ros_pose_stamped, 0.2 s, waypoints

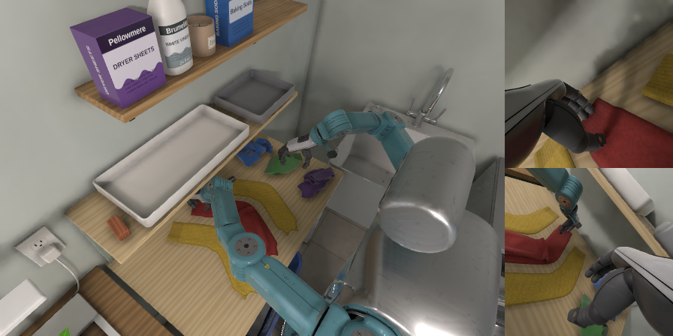R 454 -209 1063, 0 0 -100, 93 36 0, 60, tips 15 9 124, 21 85 126, 4 85 125. L 699 47 878, 0 0 -100, -98 -20 0, 37, tips 15 -21 124, 21 -73 125, 4 -73 125. Base. Camera 205 432 1787, 37 -55 -75, -81 -58 3
right_pose: {position: {x: 0.4543, y: -0.2086, z: 1.0627}, orientation: {x: -0.565, y: -0.825, z: 0.000, w: 0.001}}
right_gripper: {position: 0.0605}
right_thumb: {thumb_x: 0.0151, thumb_y: 0.0093, thumb_z: 0.1245}
right_index: {index_x: 0.0211, index_y: 0.0846, index_z: 0.1256}
right_middle: {middle_x: 0.0042, middle_y: 0.0849, middle_z: 0.1254}
left_pose: {position: {x: 0.6991, y: 0.0473, z: 0.8777}, orientation: {x: -0.773, y: 0.634, z: 0.000, w: 0.001}}
left_gripper: {position: 0.0372}
left_thumb: {thumb_x: 0.0150, thumb_y: -0.0206, thumb_z: 0.1243}
left_index: {index_x: 0.0210, index_y: -0.0726, index_z: 0.1251}
left_middle: {middle_x: 0.0043, middle_y: -0.0730, middle_z: 0.1250}
base: {forward: 0.0000, left: 0.0000, turn_left: 0.000}

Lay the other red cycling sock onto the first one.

right_gripper: {position: 0.0604}
right_thumb: {thumb_x: 0.0152, thumb_y: 0.0092, thumb_z: 0.1245}
right_index: {index_x: 0.0210, index_y: 0.0844, index_z: 0.1256}
right_middle: {middle_x: 0.0041, middle_y: 0.0850, middle_z: 0.1253}
left_pose: {position: {x: 0.6991, y: 0.0473, z: 0.8747}, orientation: {x: -0.773, y: 0.634, z: 0.000, w: 0.001}}
left_gripper: {position: 0.0376}
left_thumb: {thumb_x: 0.0151, thumb_y: -0.0203, thumb_z: 0.1241}
left_index: {index_x: 0.0211, index_y: -0.0733, index_z: 0.1257}
left_middle: {middle_x: 0.0042, middle_y: -0.0734, middle_z: 0.1257}
base: {forward: 0.0000, left: 0.0001, turn_left: 0.000}
